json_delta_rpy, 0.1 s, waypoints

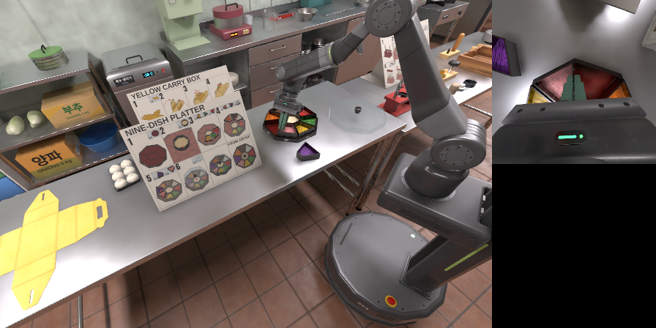R 629 65 45, -2 39 -92, 100 3 0, 2. Base. Camera 208 771 670, 47 -50 -72, -78 -63 -7

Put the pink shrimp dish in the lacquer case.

{"arm": {"position": {"x": -0.1, "y": -0.3, "z": -3.0}, "rotation": {"roll": 0.0, "pitch": -0.5, "yaw": -0.4}, "grip": 0.18}, "base": {"forward": -0.3, "left": -0.6, "turn_left": 0.0}}
